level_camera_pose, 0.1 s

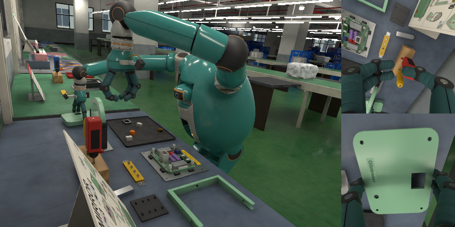R -442 450 1174, -1 100 1, -62 -1 78, 126, tips 0 -73 146, 12 71 147, -12 70 147. L -132 193 661, -1 100 0, -64 -1 -77, 13, tips 0 15 129, 12 -14 131, -12 -14 131. Base. Camera 483, 3 31 95, 100 -9 0
R389612544499600501438499578126t500500500i500500500m500500500 L467548415499600500436499423013t500500500i500500500m500500500 B500500500

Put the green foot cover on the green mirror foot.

R397607546499600500429499570111t500517505i500487504m500485503 L467548415498600500436499423012t500500499
